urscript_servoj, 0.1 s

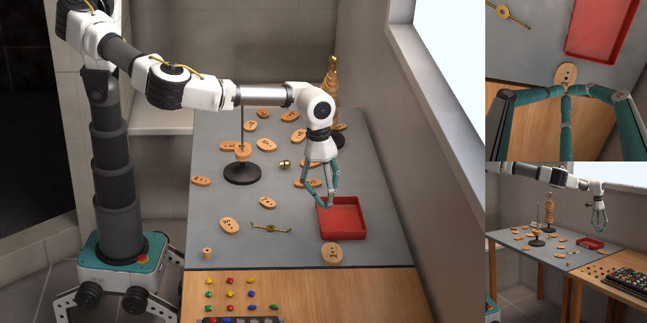R joints 78 41 -90 67 78 -73 35, 727 -385 156, 15 -5 -99, 98 -12 15, 5, tips 0 -9 199, 7 5 200, -8 4 199. Torso joints 481. Base. Camera 719 -1942 1285, -12 83 -54, 99 14 0
servoj([1.3698, 0.7215, -1.5763, 1.1727, 1.3586, -1.2776, 0.6142])
rq_move(247)
set_thumb([0.000, -0.009, 0.199])
set_index([0.007, 0.005, 0.200])
set_middle([-0.008, 0.004, 0.199])
set_torso([0.481])
set_base([0.000, 0.000, 0.0000])

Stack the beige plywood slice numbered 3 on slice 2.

servoj([1.3042, 0.6923, -1.5963, 1.0779, 1.2921, -1.1301, 0.6969])
set_thumb([0.000, -0.009, 0.200])
set_index([0.008, 0.005, 0.200])
set_middle([-0.009, 0.005, 0.200])
set_base([0.000, 0.000, -0.0001])
